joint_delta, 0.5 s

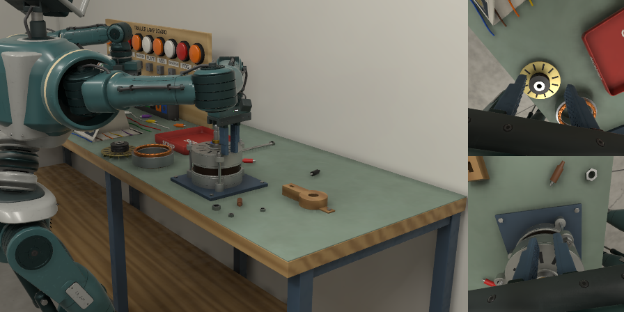R joints 101 62 -99 115 95 -88 -43, 411 -266 969, 0 0 -100, -99 -11 0, 22. L joints 101 67 -88 121 99 -97 -80, 380 275 1018, 2 0 -100, 71 -71 1, 56. Torso joints 380. Base. Camera -466 -1493 1412, 56 77 -29, 81 -59 0

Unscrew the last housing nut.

R496507508557498501551501 L500499500500500500501500 B500500500
